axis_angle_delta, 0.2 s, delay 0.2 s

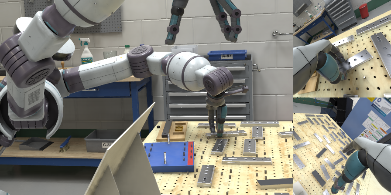R 561 -810 444, 0 0 -100, 100 0 0, 119, tips 21 -14 152, 30 130 154, 6 130 155. L 798 -151 19, 0 1 -100, -7 -100 -1, 33, tips 22 -34 152, 33 -87 154, 9 -87 153. Camera 264 -1883 521, 15 97 -19, 99 -16 -6

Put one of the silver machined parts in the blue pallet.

right position: 0.0 0.0 0.0; thumb: 0.0 0.0 0.0; index: 0.0 0.0 0.0
left position: 0.0 -0.1 0.1; rotation: -0.80 0.58 -0.17 0.3; gripper: 1.8; thumb: 0.2 -2.9 -0.9; index: -0.1 1.7 -0.4; middle: -0.1 1.7 -0.5
